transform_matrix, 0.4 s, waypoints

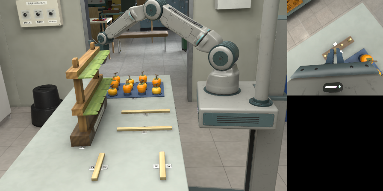R 759 -271 131, 45 -17 -88, -38 -93 -2, 9. Base. Camera 211 1263 581, 16 -92 -36, -99 -15 -5
matrix: 0.809 -0.378 0.449 0.759 -0.340 -0.925 -0.166 -0.271 0.479 -0.018 -0.878 0.131; gripper: 0.009
base: 0.000 0.000 0.000

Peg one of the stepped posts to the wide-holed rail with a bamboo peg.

matrix: 0.541 -0.322 0.777 0.678 -0.210 -0.946 -0.245 -0.243 0.814 -0.030 -0.580 0.157; gripper: 0.000
